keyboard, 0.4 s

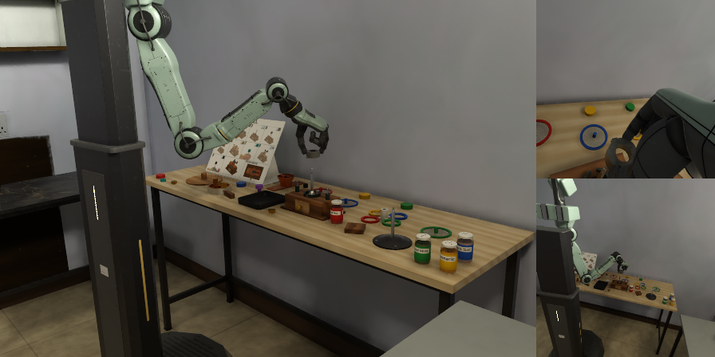R 147 341 1705, 0 97 26, 100 0 1, 25, tips 19 25 149, 20 85 150, 8 54 76, -13 52 67. Base. Camera 1391, -1 25 97, 100 3 0

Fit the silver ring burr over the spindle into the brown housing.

> d1 s2 x15 B -2 0 1.5
